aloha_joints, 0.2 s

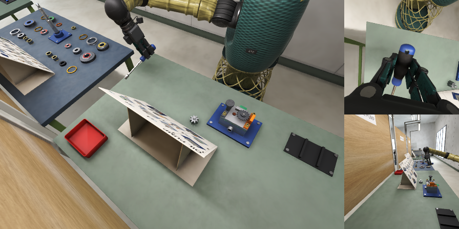R joints 138 80 62 107 -56 -107 54, 547 -484 140, -17 29 -94, 38 90 21, 32. Torso joints 407. Base. Camera 1113 -22 674, -44 -29 -85, -43 90 -8
[2.412, 1.396, 1.085, 1.874, -0.978, -1.863, 0.947, 0.28, 0.407, 0.000, 0.000, 0.000]

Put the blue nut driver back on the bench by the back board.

[2.379, 1.363, 1.056, 1.824, -1.120, -1.825, 0.787, 0.20, 0.407, 0.000, 0.000, 0.000]
